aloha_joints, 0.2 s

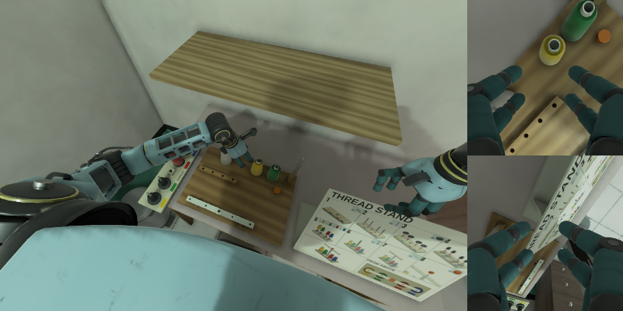R joints 79 82 -74 130 -88 95 24, 361 -301 335, -1 0 -100, -91 -41 1, 29, tips 19 -23 131, 19 23 131, -19 23 131, -19 -23 131. L joints 30 37 -50 107 -132 73 -91, 469 88 160, 25 -34 -91, -79 -62 1, 49, tips 19 33 131, 19 -33 131, -19 -32 131, -19 32 131. Torso joints 844. Base. Head 18 58. Camera 119 20 730, 50 16 -85, 31 -95 0
[0.529, 0.648, -0.879, 1.871, -2.304, 1.267, -1.595, 0.44, 0.019, 0.033, 0.131, 0.019, -0.033, 0.131, -0.019, -0.032, 0.131, -0.019, 0.032, 0.131, 1.384, 1.436, -1.292, 2.271, -1.531, 1.664, 0.410, 0.26, 0.019, -0.023, 0.131, 0.019, 0.023, 0.131, -0.019, 0.023, 0.131, -0.019, -0.023, 0.131, 0.844, 0.000, 0.000, 0.000, 0.313, 1.011]

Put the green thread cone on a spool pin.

[0.637, 0.429, -0.967, 1.660, -2.254, 1.221, -1.830, 0.45, 0.019, 0.033, 0.131, 0.019, -0.033, 0.131, -0.019, -0.033, 0.131, -0.019, 0.034, 0.131, 1.383, 1.438, -1.293, 2.272, -1.531, 1.662, 0.409, 0.27, 0.019, -0.023, 0.131, 0.019, 0.023, 0.131, -0.019, 0.023, 0.131, -0.019, -0.022, 0.131, 0.845, 0.000, 0.000, 0.000, 0.310, 1.011]
